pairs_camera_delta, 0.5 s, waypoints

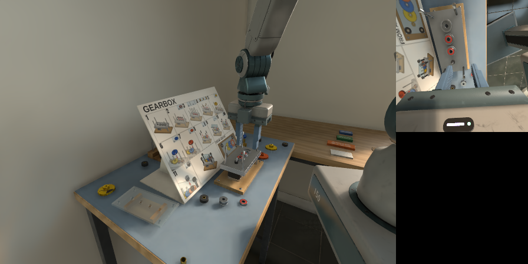R 148 32 553, 4 91 41, 80 21 -56, 40. Base. Camera 1231, -1 -93 -37

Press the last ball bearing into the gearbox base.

position x=-13 y=+55 z=-68 rotation rx=+3.2 ry=+4.6 rz=-1.5 | base forward=+0 left=+0 turn_left=+0.0
